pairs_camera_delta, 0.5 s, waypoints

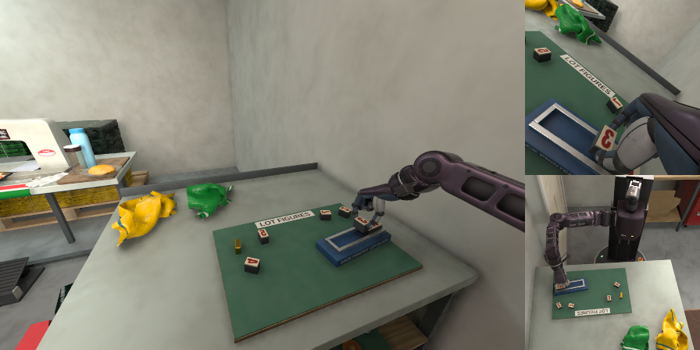R 259 116 524, -16 93 32, -46 -36 81, 17, tips 12 19 104, 13 58 105, 6 38 52, -9 35 47, -18 35 43. Base. Camera 405, 0 -91 -40

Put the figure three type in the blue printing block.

position x=+4 y=+21 z=+12 rotation rx=-0.1 ry=+0.4 rz=+0.3 grip=-15 thumb thumb_x=+1 thumb_y=+15 thumb_z=-4 index index_x=+2 index_y=-14 index_z=-4 middle middle_x=+0 middle_y=+0 middle_z=+0 ring ring_x=+0 ring_y=+0 ring_z=+0 little little_x=+0 little_y=+0 little_z=+0 | base forward=+0 left=+0 turn_left=+0.0
